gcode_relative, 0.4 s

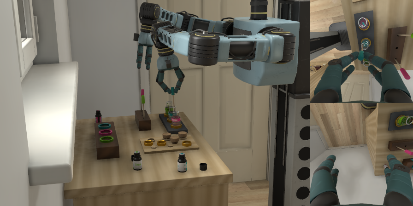R 469 -236 200, 17 -1 -99, 9 100 0, 112, tips 19 -66 131, 19 66 131, -19 66 131, -19 -66 131. L 389 -8 138, -14 0 -99, 98 -13 -14, 6, tips 19 11 131, 19 -12 132, -19 -24 131, -19 24 131. Base. Camera 684 1572 522, -14 -95 -26, -99 15 -3

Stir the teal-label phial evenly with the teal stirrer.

T1 G91 G1 X-1.1 Y2.0 Z1.0
T2 G91 G1 X0.5 Y8.5 Z-2.6 A11.7 B-3.5 C-0.8 S0.0
